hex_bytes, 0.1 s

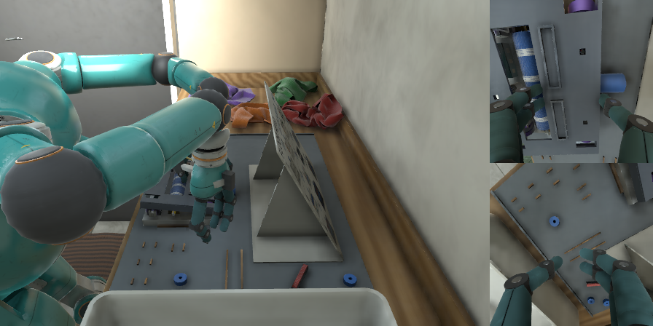R -61 473 595, 0 100 -1, 48 1 88, 25, tips 0 -22 145, 12 20 146, -12 20 146. L -108 539 885, -14 99 0, 98 14 -12, 80, tips 0 49 146, 12 -50 147, -12 -47 147. Base. Camera 606, 0 49 87, 100 0 0

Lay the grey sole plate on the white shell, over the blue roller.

800800800800800800CD68008008008008008008008008008018028118008008007AD800800800800800800800800800800800800
